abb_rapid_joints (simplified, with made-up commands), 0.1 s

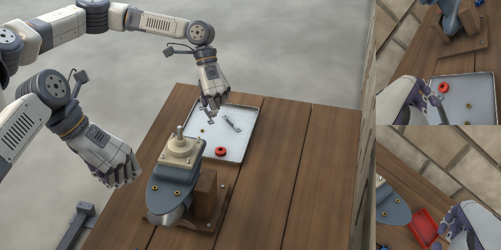R joints 118 39 -91 125 -100 91 -90, 462 -103 289, -1 0 -100, 99 -10 -1, 5, tips 17 33 106, 18 61 108, 6 44 74, -10 40 66, -21 39 60. L joints 66 71 -70 80 115 -65 -59, 550 418 79, 0 -1 -100, -52 86 -1, 19, tips 17 -23 107, 17 -68 109, 7 -45 63, -10 -43 56, -22 -42 51. Torso joints 602. Base. Camera 767 -799 1012, -18 76 -62, 98 20 -3
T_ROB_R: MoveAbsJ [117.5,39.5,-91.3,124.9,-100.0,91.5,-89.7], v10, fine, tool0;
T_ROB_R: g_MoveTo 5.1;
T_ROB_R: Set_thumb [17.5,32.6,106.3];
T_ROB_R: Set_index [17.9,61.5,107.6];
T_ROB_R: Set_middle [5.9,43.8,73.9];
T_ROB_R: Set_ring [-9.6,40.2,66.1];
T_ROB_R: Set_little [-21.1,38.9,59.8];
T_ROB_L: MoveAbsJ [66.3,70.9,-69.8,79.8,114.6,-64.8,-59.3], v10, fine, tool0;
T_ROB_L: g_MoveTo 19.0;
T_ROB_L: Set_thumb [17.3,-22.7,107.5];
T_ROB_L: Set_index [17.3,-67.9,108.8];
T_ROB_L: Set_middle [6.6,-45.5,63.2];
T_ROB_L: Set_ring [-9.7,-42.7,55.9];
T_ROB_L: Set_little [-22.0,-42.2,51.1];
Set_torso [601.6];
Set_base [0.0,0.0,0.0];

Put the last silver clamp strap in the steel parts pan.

T_ROB_R: g_MoveTo 4.8;
T_ROB_R: Set_thumb [17.4,32.6,107.0];
T_ROB_R: Set_index [18.5,61.4,107.5];
T_ROB_R: Set_middle [5.8,44.0,74.2];
T_ROB_R: Set_ring [-9.7,40.2,65.4];
T_ROB_R: Set_little [-20.9,38.9,59.8];
T_ROB_L: MoveAbsJ [62.4,72.7,-69.7,77.2,115.4,-60.7,-60.5], v300, fine, tool0;
T_ROB_L: g_MoveTo 3.4;
T_ROB_L: Set_thumb [17.5,-30.7,104.3];
T_ROB_L: Set_index [19.0,-57.7,104.3];
T_ROB_L: Set_middle [6.7,-45.1,63.5];
T_ROB_L: Set_ring [-9.8,-42.8,55.6];
T_ROB_L: Set_little [-21.4,-41.4,51.7];
Set_base [0.0,0.1,0.0];
